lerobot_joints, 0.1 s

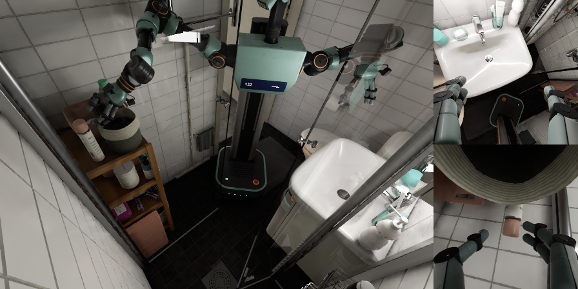R joints -12 123 101 60 -61 -12, 550 -644 1157, 46 -69 -56, 73 65 -21, 57, tips 0 -38 145, 12 36 146, -12 37 147. L joints 39 112 138 -64 85 -25, 344 339 1188, 40 1 -92, 34 -93 14, 126, tips 0 75 145, 12 -74 147, -12 -74 147. Torso joints 655. Camera 1088 -170 1637, -69 -3 -73, -10 99 5
{"right_j1.pos": -12.1, "right_j2.pos": 123.1, "right_j3.pos": 100.7, "right_j4.pos": 60.0, "right_j5.pos": -60.6, "right_j6.pos": -11.7, "right_grip.pos": 45, "right_thumb_x.pos": 0.0, "right_thumb_y.pos": -37.5, "right_thumb_z.pos": 145.3, "right_index_x.pos": 11.5, "right_index_y.pos": 36.3, "right_index_z.pos": 146.4, "right_middle_x.pos": -11.5, "right_middle_y.pos": 36.8, "right_middle_z.pos": 146.7, "left_j1.pos": 39.4, "left_j2.pos": 112.1, "left_j3.pos": 137.8, "left_j4.pos": -64.0, "left_j5.pos": 85.4, "left_j6.pos": -24.5, "left_grip.pos": 100, "left_thumb_x.pos": 0.0, "left_thumb_y.pos": 75.1, "left_thumb_z.pos": 145.4, "left_index_x.pos": 11.5, "left_index_y.pos": -74.1, "left_index_z.pos": 146.5, "left_middle_x.pos": -11.5, "left_middle_y.pos": -74.1, "left_middle_z.pos": 146.5, "t1.pos": 655.5}

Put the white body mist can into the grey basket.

{"right_j1.pos": -11.0, "right_j2.pos": 123.1, "right_j3.pos": 98.3, "right_j4.pos": 67.2, "right_j5.pos": -57.3, "right_j6.pos": -10.7, "right_grip.pos": 46, "right_thumb_x.pos": 0.0, "right_thumb_y.pos": -37.8, "right_thumb_z.pos": 145.3, "right_index_x.pos": 11.5, "right_index_y.pos": 36.6, "right_index_z.pos": 146.4, "right_middle_x.pos": -11.5, "right_middle_y.pos": 37.4, "right_middle_z.pos": 146.8, "left_j1.pos": 39.4, "left_j2.pos": 112.1, "left_j3.pos": 137.8, "left_j4.pos": -64.0, "left_j5.pos": 85.5, "left_j6.pos": -24.6, "left_grip.pos": 100, "left_thumb_x.pos": 0.0, "left_thumb_y.pos": 75.2, "left_thumb_z.pos": 145.4, "left_index_x.pos": 11.5, "left_index_y.pos": -74.1, "left_index_z.pos": 146.5, "left_middle_x.pos": -11.5, "left_middle_y.pos": -74.1, "left_middle_z.pos": 146.5, "t1.pos": 655.5}
